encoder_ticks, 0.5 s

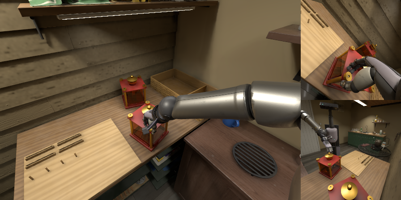R joints 142 22 36 109 -75 -26 43, 510 -12 156, -2 0 -100, 88 48 -2, 31, tips 12 17 104, 20 61 105, 5 60 105, -9 34 53. Torso joints 737. Base. Camera 137 -3 593, 79 -2 -61, -2 -100 0
3664,2303,2461,3289,1200,1752,2543,31,12,17,104,20,61,105,5,60,105,-9,34,53,737,0,0,2048

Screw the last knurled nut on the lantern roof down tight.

3309,2455,2841,3023,1542,1378,1458,31,13,17,104,20,61,105,5,60,105,-9,34,54,737,0,0,2048
